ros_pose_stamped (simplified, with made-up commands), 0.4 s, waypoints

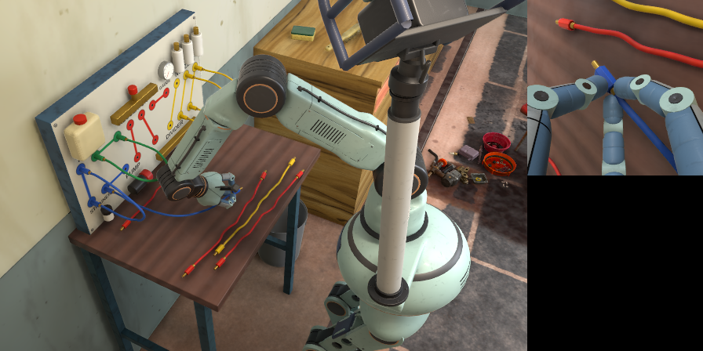R 411 45 886, -19 -68 -71, 19 68 -71, 7, tips 0 -16 146, 9 2 146, -8 3 145. Base. Camera -132 911 1948, 32 -64 -70, -89 -45 1
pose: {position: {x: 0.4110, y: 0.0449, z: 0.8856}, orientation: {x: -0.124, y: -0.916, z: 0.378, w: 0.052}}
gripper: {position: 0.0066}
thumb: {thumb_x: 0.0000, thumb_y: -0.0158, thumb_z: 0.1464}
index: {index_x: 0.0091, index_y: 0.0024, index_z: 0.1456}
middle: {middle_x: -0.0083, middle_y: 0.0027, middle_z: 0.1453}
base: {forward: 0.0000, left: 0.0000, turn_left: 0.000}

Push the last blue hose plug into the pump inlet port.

pose: {position: {x: 0.4706, y: 0.0496, z: 0.9006}, orientation: {x: 0.057, y: -0.956, z: 0.287, w: -0.028}}
gripper: {position: 0.0000}
thumb: {thumb_x: 0.0000, thumb_y: -0.0157, thumb_z: 0.1464}
index: {index_x: 0.0022, index_y: 0.0027, index_z: 0.1431}
middle: {middle_x: -0.0012, middle_y: 0.0007, middle_z: 0.1417}
base: {forward: 0.0001, left: 0.0000, turn_left: 0.000}
